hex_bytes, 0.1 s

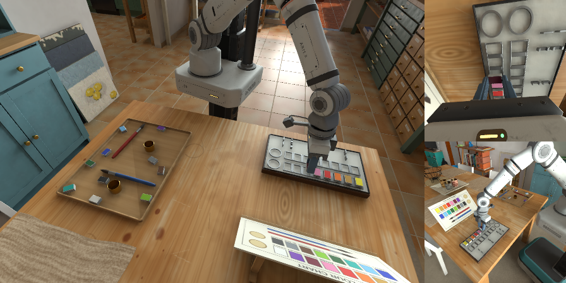R 312 516 428, 9 99 -11, 30 8 95, 29. Camera 574, 1 70 72, 100 -1 0

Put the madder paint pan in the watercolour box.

80F80884580E7E67F9C03
